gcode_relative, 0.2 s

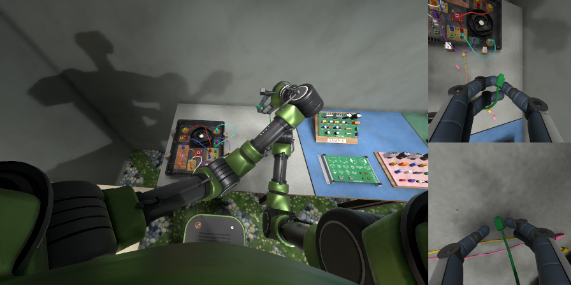R 530 -283 25, 4 20 -98, -59 80 14, 33, tips 0 -26 146, 12 17 146, -12 31 146. L 595 -176 323, 37 31 -88, 93 -9 36, 0, tips 0 9 146, 12 -11 145, -12 1 139. Base. Camera 102 2 802, 52 3 -85, 6 -100 0

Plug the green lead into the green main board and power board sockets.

T1 G91 G1 X0.0 Y0.0 Z0.0 A-0.5 B0.7 C0.2 S32.4
